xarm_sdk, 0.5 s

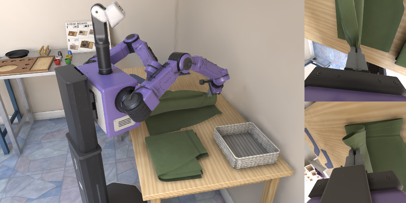R 679 -76 107, 22 53 -82, -32 -75 -57, 6. L 297 -13 176, 14 32 -94, -36 -86 -35, 4. Base. Camera -351 -1013 815, 47 73 -49, 83 -55 -2
right.set_servo_cartesian([678.9, -75.9, 107.0, -145.0, 0.3, -22.7])
right.set_gripper_position(53)
left.set_servo_cartesian([296.5, -12.6, 175.5, -159.5, -0.2, -22.9])
left.set_gripper_position(33)
base.move(0.0, 0.0, 0.0)

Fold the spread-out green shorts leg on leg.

right.set_servo_cartesian([669.3, -100.8, 70.0, -145.1, 0.2, -22.9])
right.set_gripper_position(52)
left.set_servo_cartesian([277.2, -56.9, 106.5, -153.2, -0.1, -22.9])
left.set_gripper_position(42)
